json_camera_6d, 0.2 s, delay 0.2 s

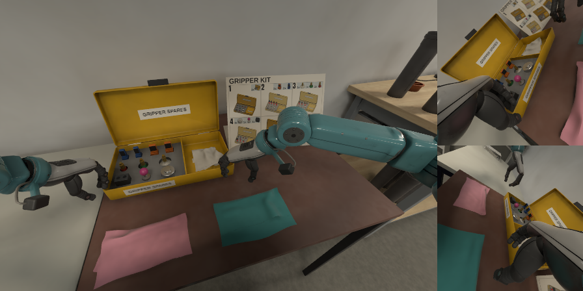R 59 92 509, 0 75 66, -95 -20 23, 61, tips 15 9 124, 21 85 125, 4 85 125. L -328 121 450, 1 75 66, -25 64 -73, 20, tips 15 -29 124, 21 -65 126, 4 -64 125. Base. Head -14 41. Camera 500, 0 -75 -66
{"right": {"position": [0.059, 0.092, 0.509], "rotation": [-0.305, 0.631, -0.713, -0.952, -0.201, 0.230], "gripper": 0.061, "thumb": [0.015, 0.009, 0.124], "index": [0.021, 0.085, 0.125], "middle": [0.004, 0.085, 0.125]}, "left": {"position": [-0.328, 0.121, 0.450], "rotation": [0.968, 0.162, -0.193, -0.252, 0.639, -0.726], "gripper": 0.020, "thumb": [0.015, -0.029, 0.124], "index": [0.021, -0.065, 0.126], "middle": [0.004, -0.064, 0.125]}, "base": [0.000, 0.000, 0.000], "head": [-0.250, 0.720]}

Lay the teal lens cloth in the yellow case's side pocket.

{"right": {"position": [0.091, 0.131, 0.489], "rotation": [-0.019, 0.659, -0.752, -1.000, -0.010, 0.017], "gripper": 0.062, "thumb": [0.015, 0.009, 0.124], "index": [0.021, 0.085, 0.125], "middle": [0.004, 0.086, 0.125]}, "left": {"position": [-0.328, 0.121, 0.450], "rotation": [0.968, 0.163, -0.193, -0.252, 0.639, -0.727], "gripper": 0.021, "thumb": [0.015, -0.028, 0.125], "index": [0.021, -0.065, 0.126], "middle": [0.004, -0.065, 0.126]}, "base": [0.000, 0.000, 0.000], "head": [-0.252, 0.720]}
